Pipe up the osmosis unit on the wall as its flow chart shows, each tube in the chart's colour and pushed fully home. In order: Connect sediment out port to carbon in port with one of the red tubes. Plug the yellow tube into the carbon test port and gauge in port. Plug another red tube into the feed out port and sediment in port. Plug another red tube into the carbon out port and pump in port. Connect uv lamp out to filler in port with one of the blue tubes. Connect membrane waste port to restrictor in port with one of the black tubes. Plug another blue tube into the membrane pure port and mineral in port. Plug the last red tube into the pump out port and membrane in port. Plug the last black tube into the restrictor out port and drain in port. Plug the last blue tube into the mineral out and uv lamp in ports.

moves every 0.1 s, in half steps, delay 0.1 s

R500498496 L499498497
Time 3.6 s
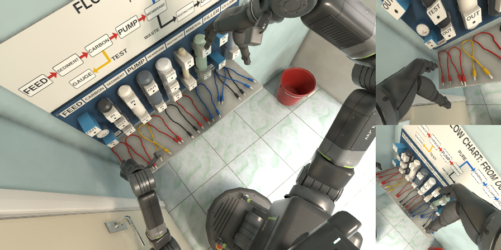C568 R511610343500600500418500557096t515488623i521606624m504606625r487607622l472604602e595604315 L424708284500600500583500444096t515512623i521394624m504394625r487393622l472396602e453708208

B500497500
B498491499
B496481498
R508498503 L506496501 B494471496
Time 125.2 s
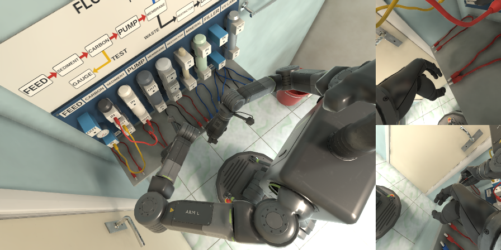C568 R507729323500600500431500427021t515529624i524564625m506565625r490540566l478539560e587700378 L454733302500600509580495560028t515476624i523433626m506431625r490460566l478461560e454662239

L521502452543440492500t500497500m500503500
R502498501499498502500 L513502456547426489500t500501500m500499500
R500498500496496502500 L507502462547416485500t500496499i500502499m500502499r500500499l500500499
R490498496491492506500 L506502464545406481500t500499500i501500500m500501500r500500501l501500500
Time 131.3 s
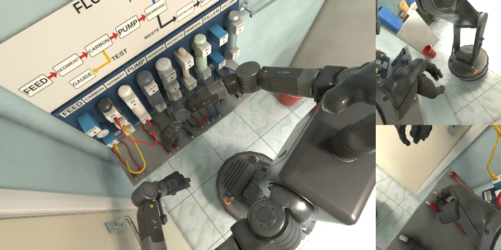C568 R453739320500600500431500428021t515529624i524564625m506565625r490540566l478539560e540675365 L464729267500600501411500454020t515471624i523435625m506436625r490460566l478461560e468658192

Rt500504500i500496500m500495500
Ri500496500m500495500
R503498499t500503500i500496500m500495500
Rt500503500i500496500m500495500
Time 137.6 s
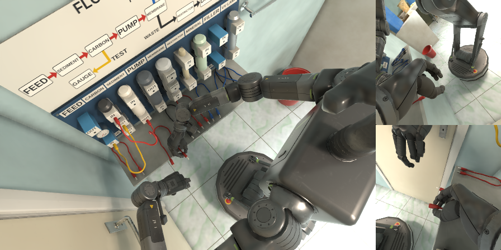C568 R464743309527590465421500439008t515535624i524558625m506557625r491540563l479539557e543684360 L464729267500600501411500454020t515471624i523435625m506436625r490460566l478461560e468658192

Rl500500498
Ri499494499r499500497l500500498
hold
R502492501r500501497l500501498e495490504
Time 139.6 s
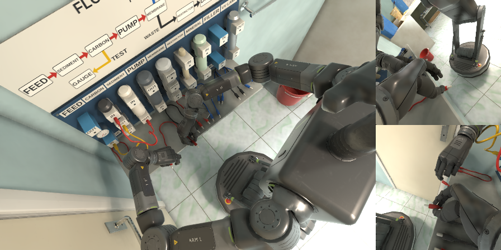C568 R477735321527590465421500439008t515535624i524557626m506557625r490542556l478542551e555680379 L451732297500600499405500470020t515471624i523435625m506436625r490460566l478461560e458671226

R503498499 L482500529
L493498512
hold
hold
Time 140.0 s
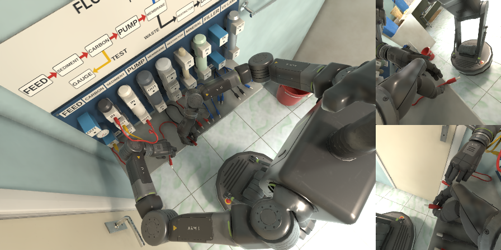C568 R477735321527590465421500439008t515535624i524557626m506557625r490542556l478542551e554680379 L447733304500600500405500470020t515471624i523435625m506436625r490460566l478461560e458671235

hold
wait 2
R501498503
hold
hold
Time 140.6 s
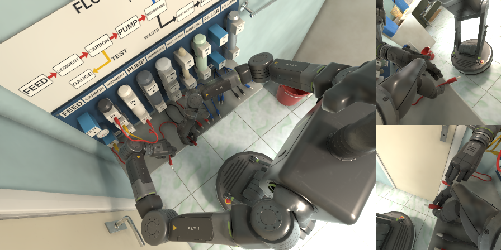C568 R477735321527590465421500439008t515535624i524557626m506557625r490542556l478542551e554680379 L447733304500600500405500470020t515471624i523435625m506436625r490460566l478461560e458671235

hold
L506498494500504500500
L508500486500508500500
L511512479500512500500
L513524475500512500500
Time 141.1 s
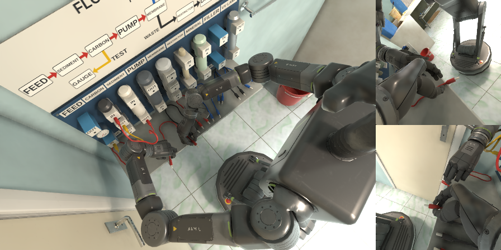C568 R477735321527590465421500439008t515535624i524557626m506557625r490542556l478542551e554680379 L447734302500600500404500473020t515471624i523435625m506436625r490460566l478461560e458671234

L511538479500510500500
L508542486
L506534494
L503520499t500497500i500503500m500502500
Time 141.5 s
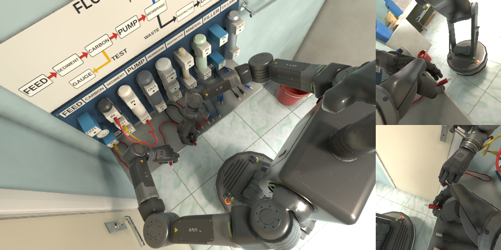C568 R477735321527590465421500439008t515535624i524557626m506557625r490542556l478542551e554680379 L449741299500600500402500478020t515471624i523435625m506436625r490460566l478461560e459674233

Lt500495500i500505500m500504500
L502500501i500505500m500504500
Lt500496500i500506500m500504500
Lt500496500i500506500m500504500
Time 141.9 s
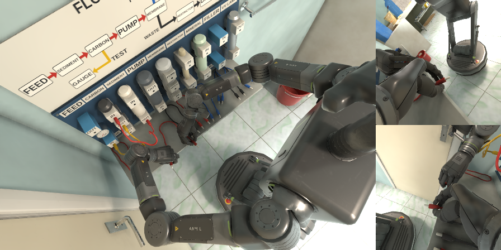C568 R477735321527590465421500439008t515535624i524557626m506557625r490542556l478542551e554680379 L449743299500600500402500478012t515467625i523440626m506440625r490460566l478461560e459674233

Lt500501500i500501500m500505500
Lt500496499i500502499m500501500
Lt501491497i499504498m500502498r500500498l501500499
Lt502486496i499506498m500503498r500500497l501500497
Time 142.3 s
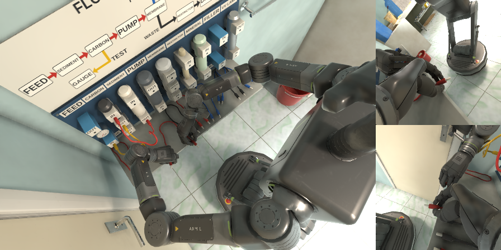C568 R477735321527590465421500439008t515535624i524557626m506557625r490542556l478542551e554680379 L449743299500600500402500478010t515467625i524442626m507441625r490460566l479461560e459674233

Li499506498m499504498
L503496499m499505498r500500497l501500497
L503488499i499507498r500500497l501500497
L504478498500496500500r500500497
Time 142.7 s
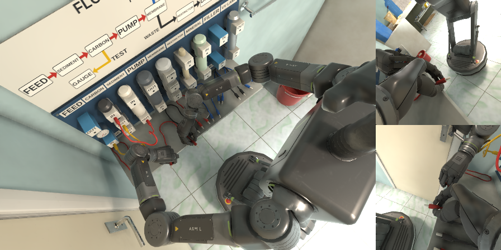C568 R477735321527590465421500439008t515535624i524557626m506557625r490542556l478542551e554680379 L449743299500600500402500478009t515466624i524442626m506441625r490460562l479461556e459674233

L503472495500488500500r500500497l500500498
L504474490499480502500r500500497l500500498
L504488486498474499500
L504500486498472499500r500499498l500499498
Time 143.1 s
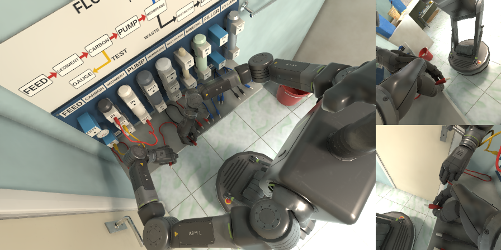C568 R477735321527590465421500439008t515535624i524557626m506557625r490542556l478542551e554680379 L449738297499600500405499468009t515466624i524442626m506441625r491460558l479461553e459673227

L503510488500476500500
L504512490500482500500t501491497i499505498m500504498
L503508495500490500500t500497499i500502499m500501499r500501500l500500501
Lt500501500i500499500m500499500r500501501l500501501
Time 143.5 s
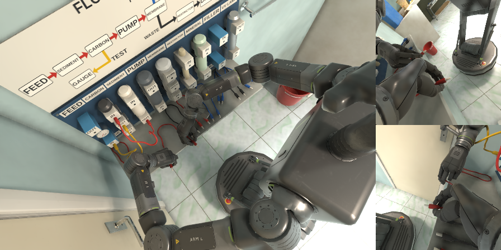C568 R477735321527590465421500439008t515535624i524557626m506557626r490542556l478542551e554680379 L449740295500600499410500456009t515466624i524442626m506441625r491459557l479460552e460673223

Lt500501500i500498500m500499500
L503498499t500502500i500498500m500498500
Lt501502500i500497500m500498500
Lt501505500i500493500m500495500r500500501l501500501
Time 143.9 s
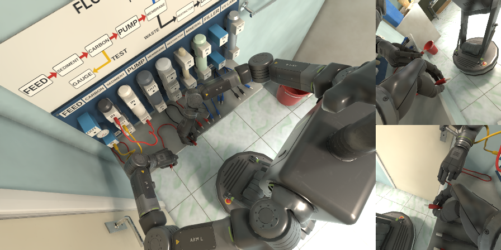C568 R477735321527590465421500439008t515535624i524557626m506557626r490542556l478542551e554680379 L449741295500600499411500455014t514468624i524440626m506439625r491460558l478461553e460673223

Lm500495500r500500503l501501502
Lr500500504l500500505
Lt500501500l500500504
Lr499499504
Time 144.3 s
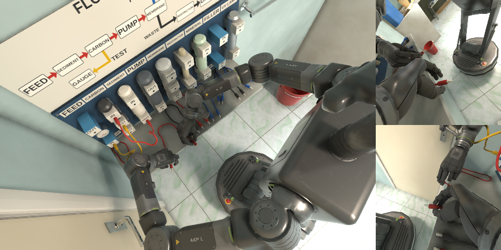C568 R477735321527590465421500439008t515535624i524557626m506557626r490542556l478542551e554680379 L449741295500600499410500455024t515473624i524434626m506434625r491461562l479461556e460673223

Lr499499504l500500502
L502498501498500499500r500500502
L501500503490500494500r500500501
L499502509476500485500
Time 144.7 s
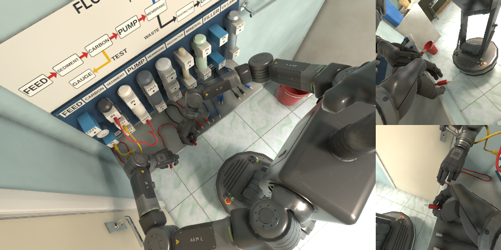C568 R477735321527590465421500439008t515535624i524557626m506557626r490542556l478542551e554680379 L449741295502600497411500455024t515473624i524434626m506433625r490460565l478461559e460673224

L496506514460500477500r500500501
L494506517449500475500
L497506517450500478500
L500504512460500485500
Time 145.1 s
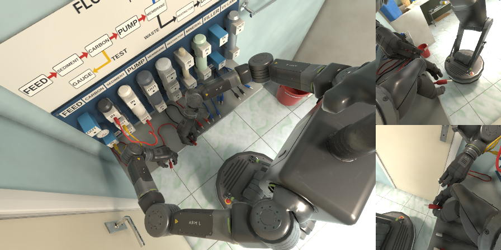C568 R477735321527590465421500439008t515535624i524557626m506557626r490542556l478542551e554680379 L448742296515595473411501455024t515473624i524434626m506433625r490460566l478461559e459674239

L501500506476500492500
R504498498t502510497i499493497r499501499 Ll500500501
L501498498
hold
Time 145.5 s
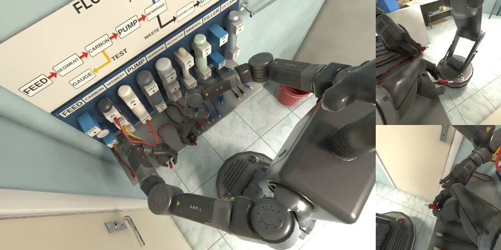C568 R477735321527590465421500439008t515534624i524557625m506557626r490543556l478542551e554680379 L448742297520589460411500455024t515473624i524434626m506433625r490460566l478461559e460674253

hold
hold
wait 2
L503498499502506501500
L503498499503510502500
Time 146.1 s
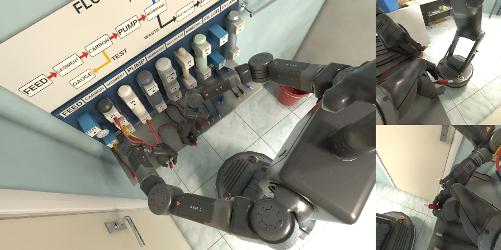C568 R477735321527590465421500439008t515534624i524557625m506557626r490543556l478542551e554680379 L448743297520589460411500455024t515473624i524434626m506433625r490460566l478461560e460674254

L503496502506514501500
L503496502504514500500
hold
L504498500502504501500
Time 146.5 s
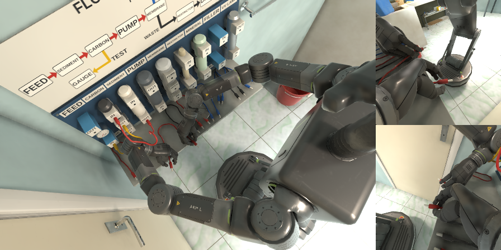C568 R477735321527590465421500439008t515534624i524557625m506557626r490543556l478542551e554680379 L448743297516591461407500463024t515473624i524434626m506433625r490460566l478461560e460674254

hold
L503498499t500497500i500504500m500503500
Lt500494500i500506500m500505500
Li500506500
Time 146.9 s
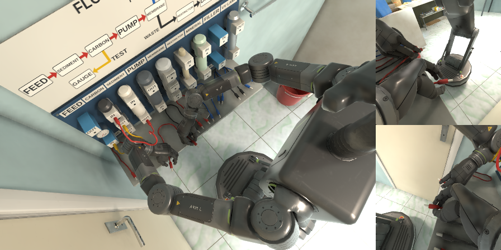C568 R477735321527590465421500439008t515534624i524557625m506557626r490543556l478542551e554680379 L448743297515591461407500464021t515472625i524436626m506435625r490460566l478461560e460674254

Lt500495500i500506500m500505500
Lt500495500i500506500m500505500
Lt500495500i499506500m500505500
Lt500500499i499502499m500505500
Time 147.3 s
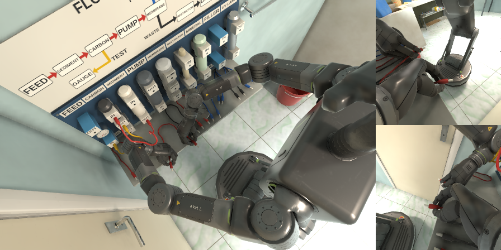C568 R477735321527590465421500439008t515534624i524557625m506557626r490543556l478542551e554680379 L448743297515591461407500464010t515466625i525442626m506441625r490460566l478461560e460674254

Lt500496499i499504499m500501500
Lt501491497i499505498m500502498r500500499l501500499
Lt501486496i499506498m500503498r500500497l501500497
Lt501489497m500503498
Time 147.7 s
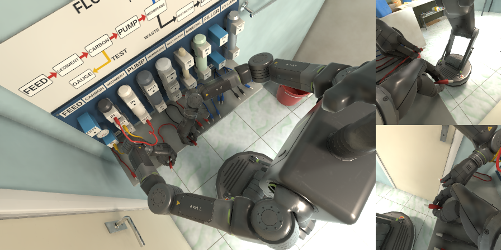C568 R477735321527590465421500439008t515534624i524557625m506557626r490543556l478542551e554680379 L448743297515591461407500464008t515466625i524443626m506442626r490460566l478461560e460674254

Lr500500497l501500497
Lr500500497l501499497
Lr500500497
hold
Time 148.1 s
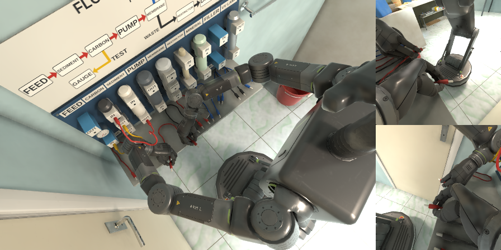C568 R477735321527590465421500439008t515534624i524557625m506557626r490543556l478542551e554680379 L448743297515591461407500464007t514465624i524443626m506442625r490460562l479461555e460674254

Lr500500497l500500498
hold
hold
R507496497t503515495i498492497m499492496 L505494496t502488497i498508498m500505498r500499498l500499499
R509494494498500499500i498491497m499491496 L510492492t502487496i498508497l500499499
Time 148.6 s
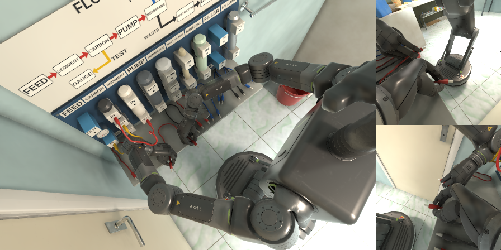C568 R477735321527590465421500439007t515535624i524557625m506557625r490543556l478542551e554680379 L448743297515591461407500464007t514465624i524443626m506442625r491460559l479460553e460674254

R513490487497500498500t504516495 L516486482m499506498l500499499
R513486480495498497500t503516495 L521482473503498499500t502486496r499499499l500499499
R514482474494496499500 L526470462509500501500
R512478470494490501500 L526460455516504501500t502485495i498509497m500506497r499499499l500499499
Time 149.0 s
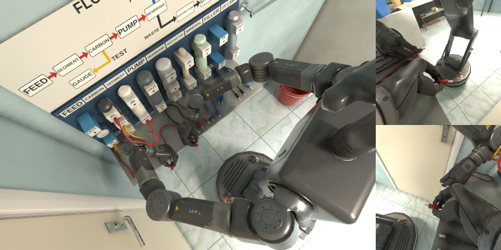C568 R479733319528589464421500439007t516535624i524557625m506556625r490543556l478542551e555680379 L450741294515591462407500464007t514465625i524443626m506443625r490459557l479459552e459674248

R510470466496484510500 L525448445527510505500r500498499
R505462465498478518500 L523438441536518511500t502484495i498510497m500507497
R500456467501472529500 L519426436544526516500t502482493i498511496m500508496
R495452466503466537500 L514418436552534523500t502481493
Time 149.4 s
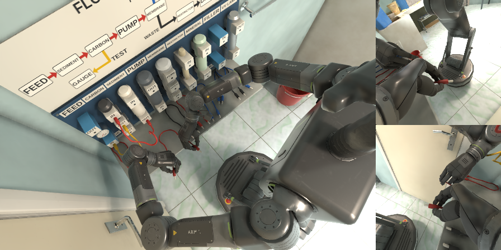C568 R480728312526590465429493430006t516535624i524557625m506556625r490543556l478542551e553679379 L455731284508597479404502471007t514465625i524444626m506443625r490457556l478458551e458668220

R487446471508460547500t502516495i497490496 L505414439555542529500i498511496
R484442473511456554500 L496414446557548538500
R480438476517452563500 L486416454552556545500
R480436476522452570500 L478416460548562551500
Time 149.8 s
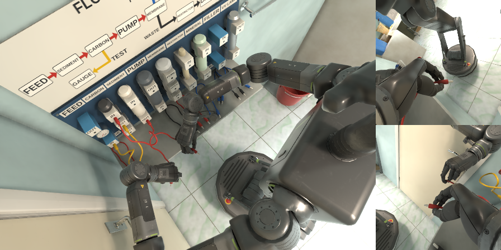C568 R476718307505596474455479413007t516535624i523557625m506555625r490543556l478542551e550676378 L454715274486598516401486497006t514465624i524444626m507443625r490457556l478458551e464656197

R482430472527450581500 L472416466539570558500
R489426469535450588500 L467416470533574563500
R493420465543450593500 L462420474522580566500
R497416460551452596500t501516494m500494497 L460420477513582570500
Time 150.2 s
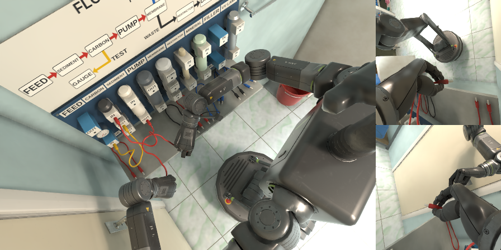C568 R471705302459591488497485401007t516535624i523557625m506555625r490543556l478542551e549670380 L447699269467580551421447531006t514465624i524444626m507443625r490457556l478458551e472645183

R500416458558454595500 L458422481501584569500
R501416456565456592500 L457424485494584567500
R503418457571460587500 L457430485487582563500
R503422462574464582500 L460432489483576558500
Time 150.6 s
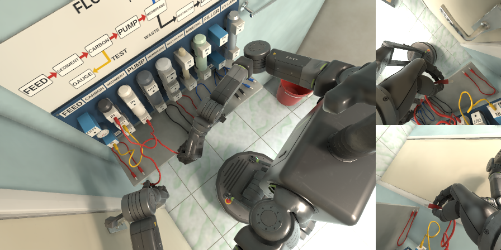C568 R469690295419559497522524405007t516535624i523557625m506555625r490543556l478542551e546663381 L440686266468565568469424558006t514465624i524444626m507443625r490457556l478458551e477640179

R501430468578470572500e455428470 L458438495480570551500
R500434474579474561500t500516494e455414467 L458444507480564544500
R493442489576480548500e458404462 L452452520482554533500
R485452505570484535500e471408470 L451462533487544525500
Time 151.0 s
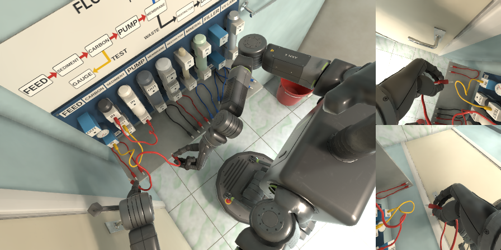C568 R468675288401515495515575436007t516535624i523557625m506555625r490543556l478542551e538649376 L432674265479564574525431568006t514465624i524444626m507443625r490457556l478458551e478638177

R474464526562490522500 L447472547490532515500t502484495i498510497m499507497
R465472544552494511500 L447482559496520507500t502485496i498509497m499506498
R460488560538498500500 L447492566498512499500t502486496i498508497
R455494571529502492500e510452504 L447494570502508497500t502485495i497509497m500507497
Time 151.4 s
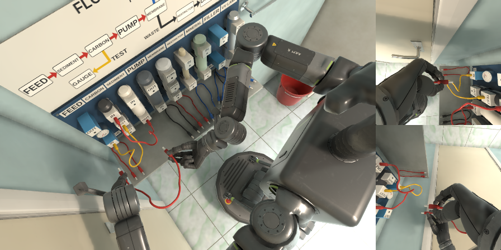C568 R463667292401501490503597477007t515535624i523557625m506556625r490543556l478542551e535631372 L421669274490568573549439563006t514465625i525444626m506442626r490457556l478458551e468644189

R450502580519506488500e513464510 L447496570503506495500t502484495e453520572
R448504583516508486500e510472506 L448496571503506495500t502482494i497511496m500509496
R448504583513508487500e511484512 L450492568502504497500t503480493
R449504581512506489500e507488507 L455496564501502498500
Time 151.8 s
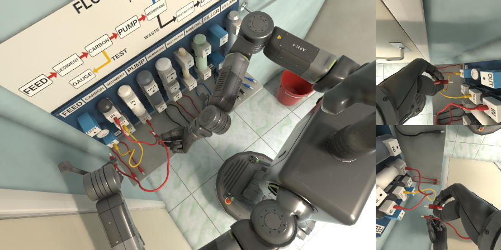C568 R452668307401510494510599490007t515535624i523557625m506556625r490543556l478542551e537626374 L410668287496567574549437560006t514465625i524444626m507442626r490457556l478458551e459647204

R450502577508504491500e506494506 L460496557501502498500i497512496
R454502570507504493500e504500505 L465496549
R460500560e502504504 L474496538
R468500551504502498500 L483496527
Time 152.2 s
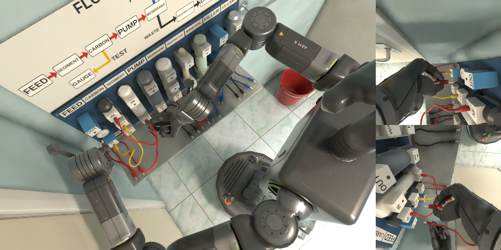C568 R444669320401515497516599495007t515535624i523557625m506556625r490543556l478542551e538625375 L403668297499567575549436559006t514464625i524444627m507442626r490457556l478458551e455648213

R478498536 L493496515
R488498523
R495496511 L502496501
R500496504
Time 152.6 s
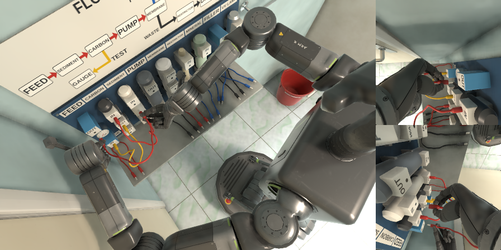C568 R438669328401517498517599496007t515535624i523557625m506556625r490543556l478542551e539626376 L400668301498567575549436559006t514464625i524444627m507442626r490457556l478458551e454648218

hold
hold
hold
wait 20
R503496502500502500500 L503498502503496499500
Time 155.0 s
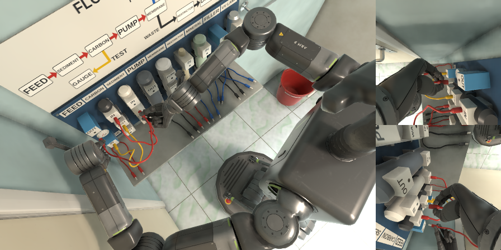C568 R438669328401517498517599496007t515535624i523557625m506556625r490543556l478542551e539626376 L400668301498566575549436559006t514464625i524444627m507442626r490457556l478458551e454648218

R501496503t501518494i498488495m500491496 L500498504504492498500t503477491i497513494m499511495
R497496508499504502500t502519493 L497498508505488496500t503476491i497514494m499512495
R494498513497504501500 L494498510508486495500
R492498516497504501500 L492496514
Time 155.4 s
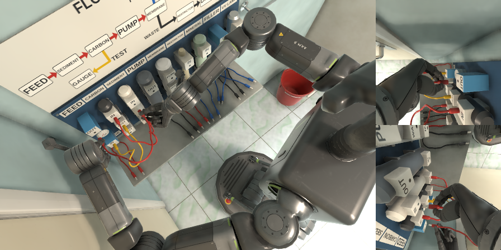C568 R437669330401516500516599495006t514535624i523557625m506556625r490543556l478542551e538626376 L399668302494564577544433560005t514465625i525445626m507443626r490457556l478458551e454648219

R491498518 L490498515504494498500
R490498515 L492496516
R492498516 L493498515
R494498513 L495496511
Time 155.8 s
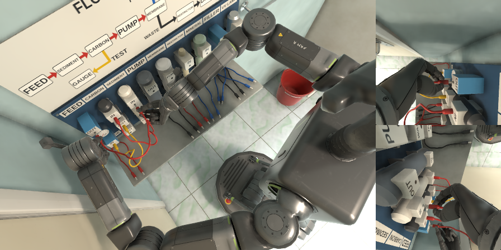C568 R435669333401516501516599495006t514535624i523557625m506556625r490543556l478542551e538627376 L397668304493563578541431559005t514465625i525445626m507443626r490457556l478458551e453648222

R497498508 L497496508
R500498504
hold
hold
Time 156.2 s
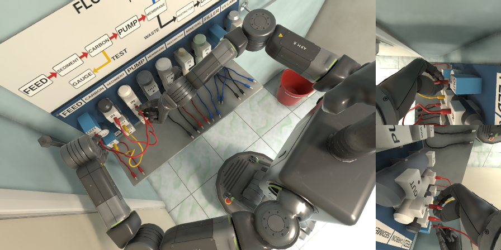C568 R434669333401516501516599495006t515535624i523557625m506556625r490543556l478542551e538627376 L396668305493563577541431560005t514464625i525445626m507443626r490457556l478458551e453648224

hold
hold
R499496506 L500498507
R496496510t503522491i498487494m499489494 L498498511t504473489i496515494m498513493
R493496515t503523491i498486494 L495496516t504472488
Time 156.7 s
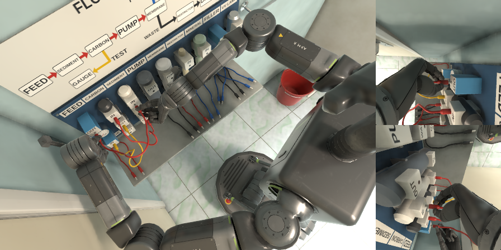C568 R434669334401516501516599495006t514535624i523557625m506556625r490543556l478542551e538627376 L396668305493563577541431560005t514464625i525445626m507443626r490457556l478458551e453648224

R491496518 L494496520m499514493
R489496521 L493496522
R488496523501502503500 L493498522
hold
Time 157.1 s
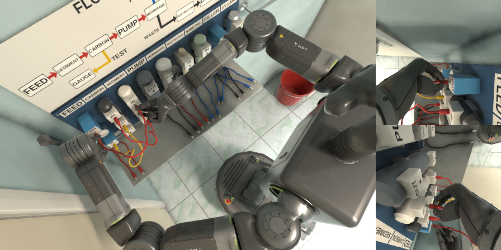C568 R433669334401517500517598495006t514535624i525556625m506556625r490543556l478542551e538628376 L395668306493563577541431560004t513464624i525446626m508442626r490457556l478458551e452648226

hold
R493496515
L497498517
hold
R494496513t506536481i495479490m499482490r500500501l500499501 L498498515t508460478i493521490m497521488r500500501l500501501
R497496508t510550465i493471483m498475483 L500498512t512447461i491529483m496529481
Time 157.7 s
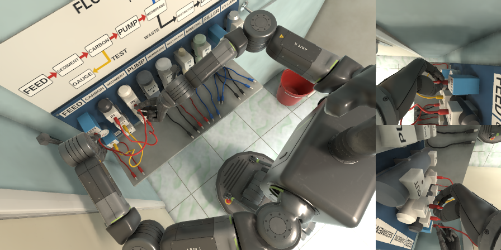C568 R433669335401516501516599494006t514536624i524556625m506556625r490543556l478542551e539628377 L395668306493563577541431560004t513463624i525446626m508442626r490457556l478458551e452648227

R501498503t504529487i497485493m499486493 L499498509t511451467i492526486m497526484
R503498499t500499500i501500500m499500500r500500499l500501499 L501500506t507471485i496512493m499514491r500502504l501500501
R503498495497506501500t500498500i501501500m500501500 L505502503504494505500t504498498i499496499m500499498r500504505l501502505
R505498492491516499500t500497500i500501500m501502500 L512502500509480508500t503509501i500490500m500494500r500501505l500501504
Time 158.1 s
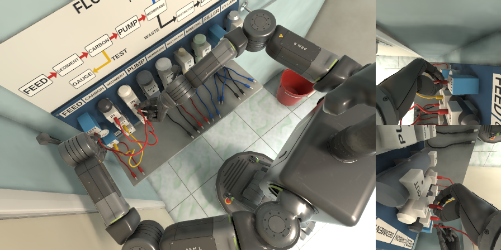C568 R433669335401516502516599494006t514536624i524557625m504556625r490543556l478542551e539628377 L395668306493563577541431560003t512462624i525446626m506441626r490458558l478459552e452648226

R507496485483532501500t500498500i500501500m501502500 L518506497517460515500t503510501i499489500m500494500r500500503l500501503
R508496479473550502500t500497500i500502500m500503500 L527508491527444521500t503510501i499491500m500495500r500500502l500500502
R509494475467560503500t500496500i500506500m500506500r500500503l501498503e467524458 L531506489530442524500t501500500i499505500m500504500r500500504l501501504
R508494472465566507500r500499504l501498505e467540455 L528504489529450521500t500499500i499505500m500504500
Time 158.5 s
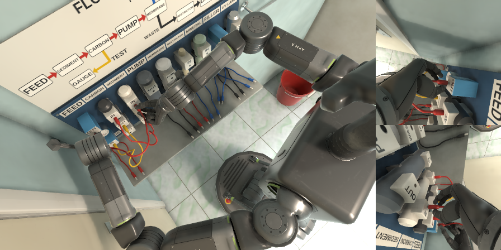C568 R433669334403517518513597482012t514532624i524559625m506559625r490543555l477542550e536628373 L396669307470554579534429562021t515471624i524434625m506435625r490460563l478460556e454651220

R507496478469560509500t501504500i499496500m501495500r500498510l501497509e470538458 L519502496522466514500i500505500m500505500
R504496486474548507500t501505501i499496500m501495500 L511500502i500506500m500505500
R503498495482530506500i499495500m501495500 L505500503503494502500m500505500
Rt500504500i500495500m500495500 L502498504i500506500m500505500
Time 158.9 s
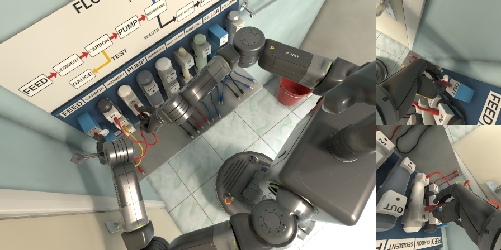C568 R434668331416520550498592460011t515533624i524559625m506559625r490540564l478539559e530634366 L399669304446538575526423558014t516470624i524441626m506441625r490460566l479461560e456654215

Rt500505500m500495500 Li500506500m500505500
R503496499t500505500i500495500m500494500 L503496502i500506499m500505500
R502496501t500505500i500495500m500493499 L501496503i499501499m500505500
Rt500505500i500495500m500493499 L497496508m500505500
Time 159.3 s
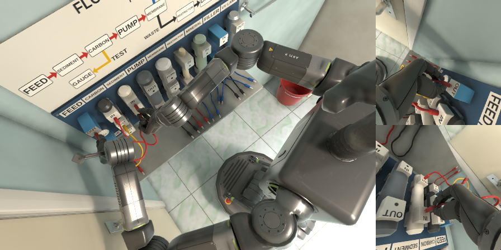C568 R434668330418521554495590457002t515538625i524554626m507555627r490540566l478539560e530634364 L399669305446538575526423558007t515470624i525447626m506448625r490460566l479461560e456654215

R501498506t500501499i500494499m499497498 L494496510t500499500i499501500m500503500
R498498511500502500500t500505499i499497499m499495498 L492494509t500492498i499507498m500502498r500500499l500500499
R496498514t501511496i498495498m499492496r500500499l501500499 L493494507t500491498m500502498r500500498
R498498515t501511497l501501498 Lt500491498i498508497m500503498r500500498l500499498
